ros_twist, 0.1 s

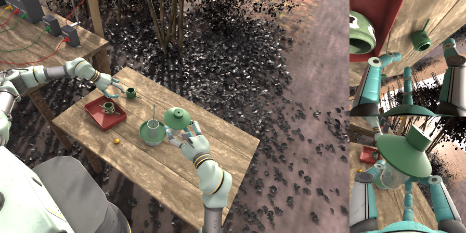R 560 -115 1071, 43 88 -22, 90 -44 0, 38, tips 0 -62 151, 8 6 142, -7 6 141. L 607 376 821, 54 -34 -77, 51 86 -1, 74, tips 0 87 145, 21 -12 147, -21 -12 146. Base. Camera 203 -333 1661, 49 36 -79, 70 -71 11

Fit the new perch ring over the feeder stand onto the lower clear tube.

right_twist: {linear: {x: 0.000, y: 0.000, z: 0.000}, angular: {x: 0.00, y: 0.00, z: 0.00}}
right_gripper: {position: 0.023}
right_thumb: {thumb_x: 0.000, thumb_y: 0.000, thumb_z: 0.000}
right_index: {index_x: 0.000, index_y: 0.000, index_z: 0.000}
right_middle: {middle_x: 0.000, middle_y: 0.000, middle_z: 0.000}
left_twist: {linear: {x: 0.036, y: 0.005, z: -0.024}, angular: {x: 0.00, y: 0.00, z: 0.00}}
left_gripper: {position: 0.074}
left_thumb: {thumb_x: 0.000, thumb_y: 0.000, thumb_z: 0.000}
left_index: {index_x: 0.000, index_y: 0.000, index_z: 0.000}
left_middle: {middle_x: 0.000, middle_y: 0.000, middle_z: 0.000}
cmd_vel: {linear: {x: 0.000, y: 0.000}, angular: {z: 0.00}}
